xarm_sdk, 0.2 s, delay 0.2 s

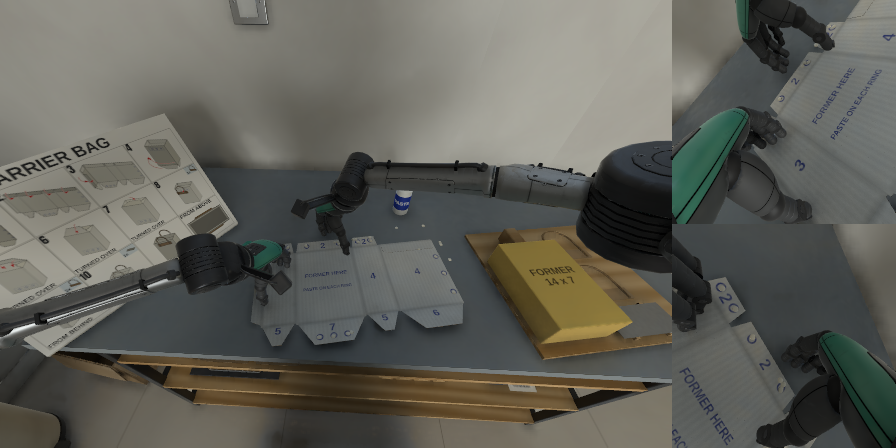R 575 2 38, -15 -16 -98, 83 51 -21, 80, tips 15 0 124, 21 94 126, 4 95 125, -13 95 122, -28 96 107. L 470 129 26, 2 0 -100, -95 30 -2, 79, tips 15 0 125, 21 -94 125, 4 -94 125, -12 -95 121, -27 -96 107. Base. Head 0 34. Camera 170 1 493, 71 0 -70, 0 -100 0
right.set_servo_cartesian([575.4, 1.8, 38.1, -167.7, 3.5, 122.2])
right.set_gripper_position(708)
right.move_thumb(14.9, -0.5, 124.3)
right.move_index(21.0, 94.4, 125.8)
right.move_middle(4.2, 94.8, 125.3)
right.move_ring(-12.6, 95.2, 121.7)
right.move_little(-27.5, 95.9, 106.6)
left.set_servo_cartesian([470.0, 129.5, 26.2, -179.0, 0.2, -107.7])
left.set_gripper_position(704)
left.move_thumb(15.3, 0.3, 124.6)
left.move_index(20.9, -94.3, 125.1)
left.move_middle(3.8, -94.0, 125.2)
left.move_ring(-12.5, -95.3, 121.2)
left.move_little(-27.2, -95.9, 106.6)
base.move(0.0, 0.0, 0.0)
head.move(-0.1, 34.0)

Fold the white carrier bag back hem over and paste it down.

right.set_servo_cartesian([574.9, 5.4, 15.2, -167.9, 3.5, 122.7])
right.set_gripper_position(710)
right.move_thumb(14.5, -0.5, 124.4)
right.move_index(21.0, 94.5, 125.8)
right.move_middle(4.1, 94.6, 125.3)
right.move_ring(-12.6, 95.3, 121.7)
right.move_little(-27.5, 96.2, 106.7)
left.set_servo_cartesian([468.8, 128.9, 6.1, -178.8, 0.3, -107.5])
left.set_gripper_position(705)
left.move_thumb(15.1, 0.8, 124.5)
left.move_index(20.9, -94.3, 124.9)
left.move_middle(3.8, -94.5, 125.3)
left.move_ring(-12.5, -95.1, 121.3)
left.move_little(-27.5, -96.3, 106.2)
